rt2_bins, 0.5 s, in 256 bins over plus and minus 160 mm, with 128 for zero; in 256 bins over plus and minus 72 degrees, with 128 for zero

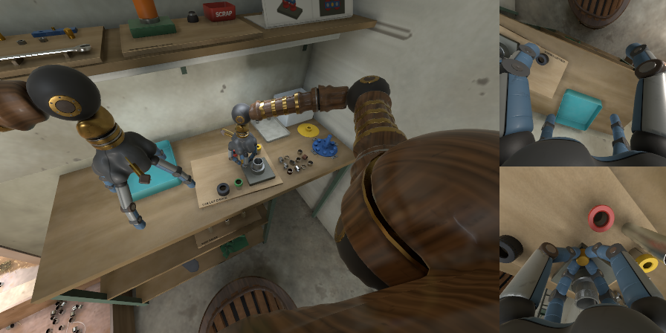R 657 -287 62, 1 0 -100, -22 -98 -1, 20, tips 0 -20 178, 20 0 178, 0 20 178, -20 0 178. L 483 79 327, 2 -6 -100, -91 42 -4, 195, tips 0 110 179, 110 0 179, 0 -110 179, -110 0 179. Camera 106 -36 756, 56 -29 -77, -46 -89 0

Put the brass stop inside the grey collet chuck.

0 126 126 142 128 128 128 248 128 128 128 128 128 128 128 128 128 128 128 128 128 128 128 128 128 128 0 128 128 128 128 128 128 128 128 128 128 128 128
